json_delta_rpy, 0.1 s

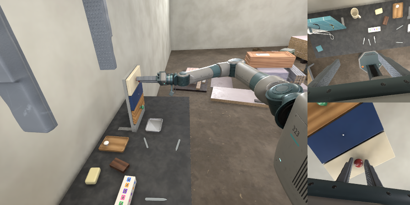R 711 -533 309, 100 -1 0, 1 80 60, 37. L 561 200 625, 0 0 -100, 0 -100 0, 128. Base. Camera 449 355 691, 18 -84 -51, -98 -16 -8

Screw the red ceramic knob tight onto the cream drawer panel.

{"right": {"position": {"x": -0.1, "y": -0.7, "z": 0.1}, "rotation": {"roll": -11.7, "pitch": 0.2, "yaw": 0.0}}}
